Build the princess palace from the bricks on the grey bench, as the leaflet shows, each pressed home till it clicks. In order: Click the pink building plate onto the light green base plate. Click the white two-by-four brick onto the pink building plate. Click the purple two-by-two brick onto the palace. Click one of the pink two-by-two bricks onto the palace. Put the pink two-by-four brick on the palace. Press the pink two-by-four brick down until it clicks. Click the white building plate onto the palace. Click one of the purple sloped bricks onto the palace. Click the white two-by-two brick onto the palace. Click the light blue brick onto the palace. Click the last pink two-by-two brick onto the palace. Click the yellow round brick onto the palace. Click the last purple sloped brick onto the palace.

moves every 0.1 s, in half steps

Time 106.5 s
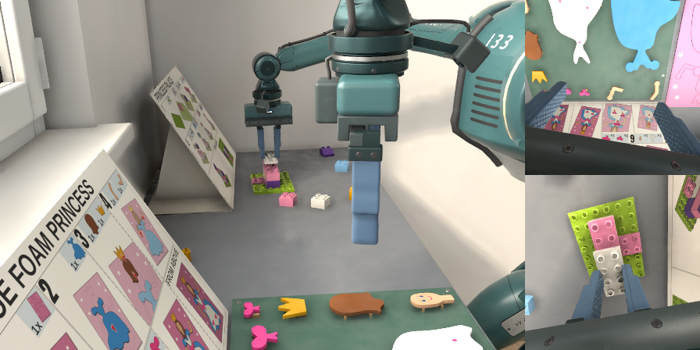C518 R504595575500600500400500493025e577525577 L523548369499600500480500402110e584499325

hold
hold
R500504500
R500508500
R500508500
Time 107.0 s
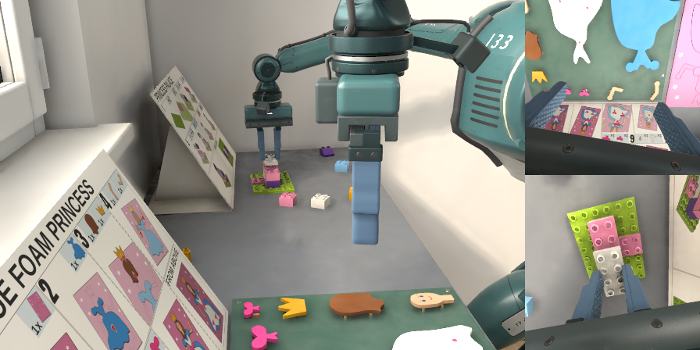C518 R504596575500600500400500493025e577525577 L523548369499600500480500402110e584499325

R500506500
R500506500
hold
R500504500
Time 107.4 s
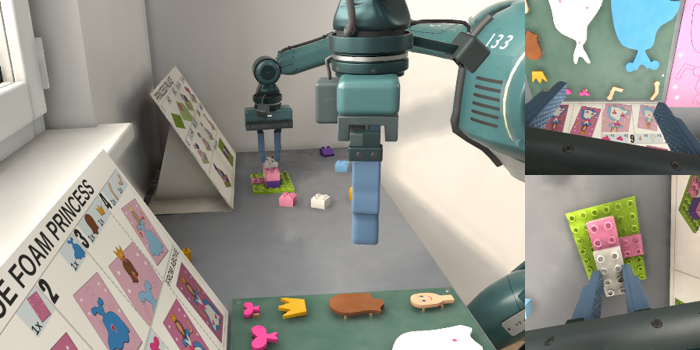C518 R504597575500600500400500493025e577526577 L523548369499600500480500402110e584499325

R500506500
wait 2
R500514500
R500522500
R500528500
R500534500
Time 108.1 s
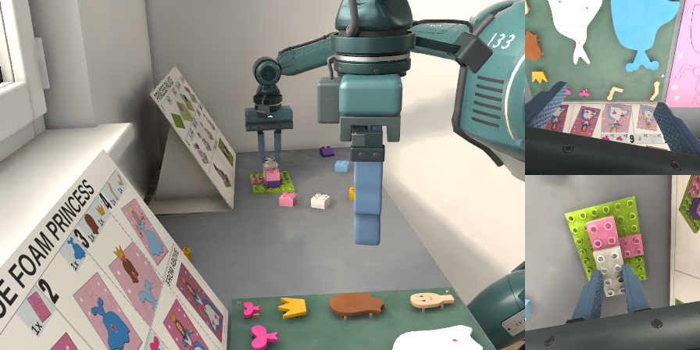C518 R504598575500600500400500493025e576526577 L523548369499600500480500402110e584498325

R500530498
R502528500
R502516500
R500504500
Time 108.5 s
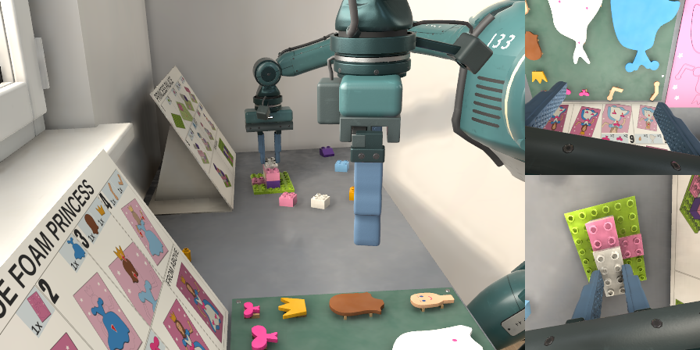C518 R504598575500600500400500493025e576526577 L523548369499600500480500402110e584499325

R500500498
hold
hold
R500500500
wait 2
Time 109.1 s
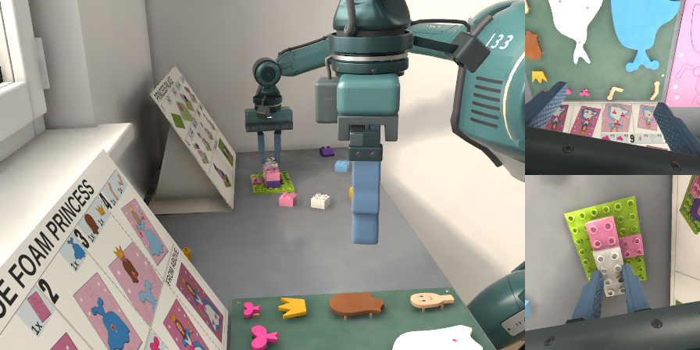C518 R504598575500600500400500493025e577526577 L523548369499600500480500402110e584499325

R500500500500500500527
hold
hold
hold
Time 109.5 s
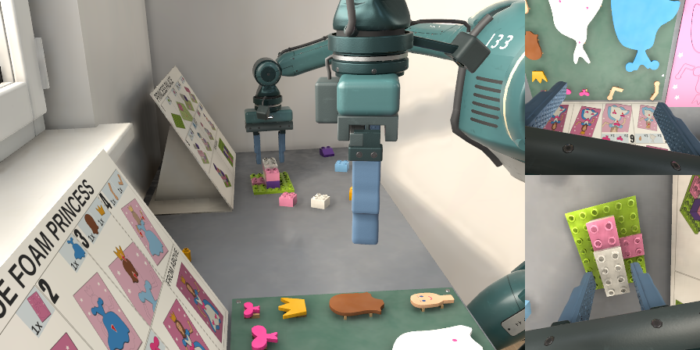C518 R504598575500600500400500493050e577526577 L523548369499600500480500402110e584498325

hold
hold
R502486502
R505462507500498500500e510482504
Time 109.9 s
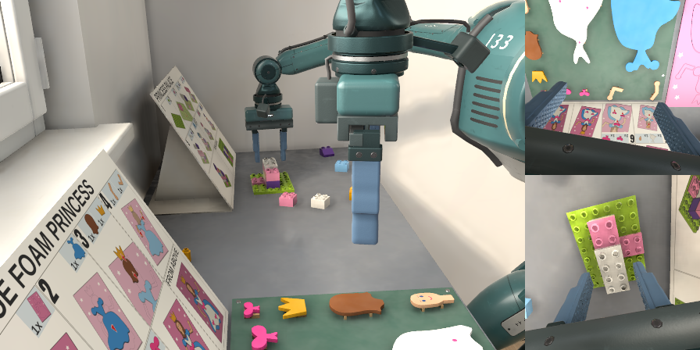C518 R504596575500600500400500492052e577526577 L523548369499600500480500402110e584499325

R520456526500496500500e527476510
R542474552500494500500
R555496570500492500500
R559508574500492500500
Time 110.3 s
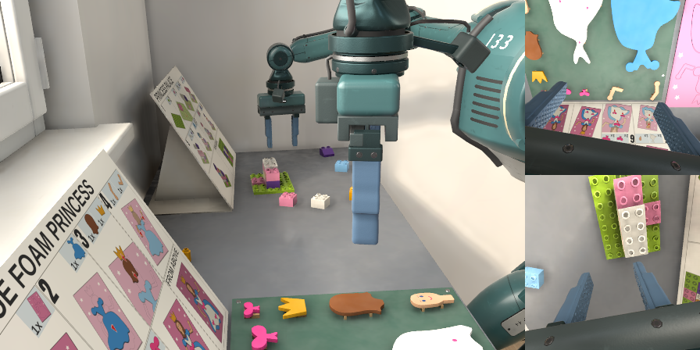C518 R514592587499600500401499487052e586524581 L523548369499600500480500402110e584499325

R559514574500492498500
R561514575500492498500
R560514577500492500500
R560514577500492500500
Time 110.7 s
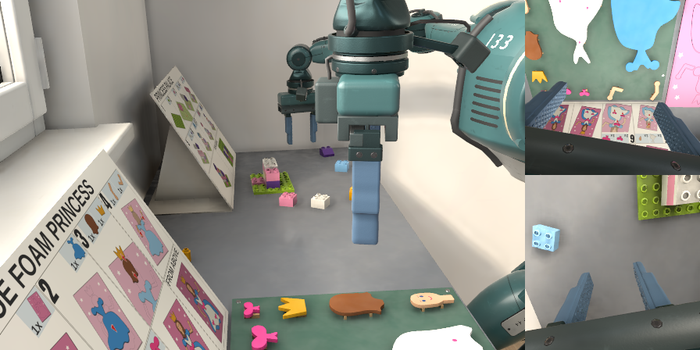C518 R527595604500600500402500481052e597526584 L523548369499600500480500402110e584499325

R559516574500492500500
R559516574500492500500
R555514570500492500500e524502502
R550514563502492498500e516502503
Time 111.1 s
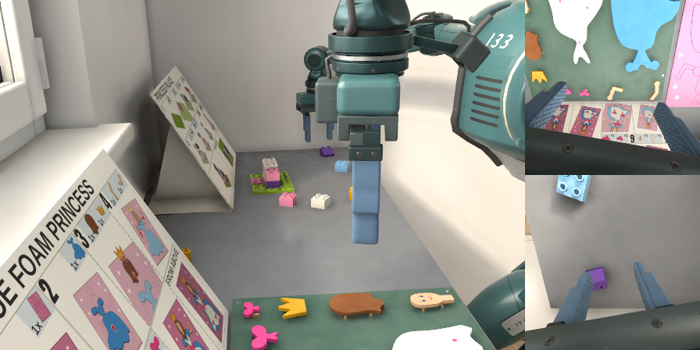C518 R540598620500600499403500475052e604528585 L523548369499600500480500402110e584498325

R538518551502494498500e508504499
R527524535e502506500
R515520519500498500500
hold
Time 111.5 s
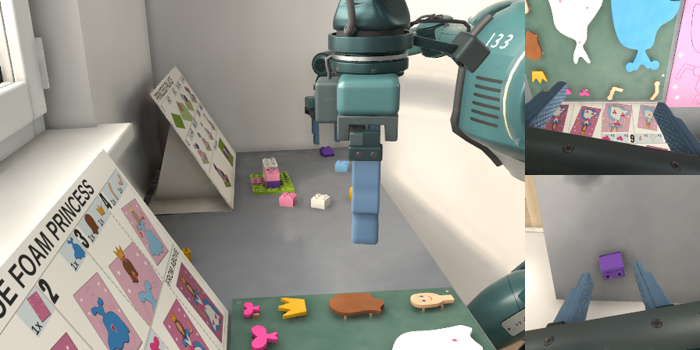C518 R545602626500600500404500473052e605529585 L523548369499600500480500402110e584498325

hold
R500500500
hold
R500510500
R500528500
